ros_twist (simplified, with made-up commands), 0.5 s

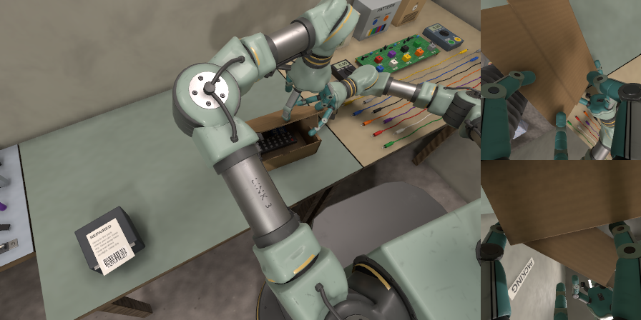R 551 -48 113, -3 99 -10, -73 5 68, 142, tips 0 -82 146, 72 41 147, -71 41 147. L 488 17 229, 11 0 -99, 99 0 11, 85, tips 0 51 146, 43 -25 147, -45 -25 146. Base. Camera 88 348 763, 48 -21 -85, -39 -92 1

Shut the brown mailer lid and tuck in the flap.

right_twist: {linear: {x: -0.002, y: 0.002, z: 0.000}, angular: {x: 0.00, y: 0.00, z: 0.00}}
right_gripper: {position: 0.137}
right_thumb: {thumb_x: 0.000, thumb_y: 0.000, thumb_z: 0.000}
right_index: {index_x: -0.003, index_y: 0.001, index_z: -0.001}
right_middle: {middle_x: 0.000, middle_y: 0.000, middle_z: 0.000}
left_twist: {linear: {x: -0.038, y: 0.002, z: -0.064}, angular: {x: -0.01, y: -0.14, z: 0.00}}
left_gripper: {position: 0.087}
left_thumb: {thumb_x: 0.000, thumb_y: 0.000, thumb_z: 0.000}
left_index: {index_x: 0.001, index_y: -0.002, index_z: 0.000}
left_middle: {middle_x: 0.000, middle_y: -0.002, middle_z: 0.002}
cmd_vel: {linear: {x: 0.000, y: 0.000}, angular: {z: 0.000}}
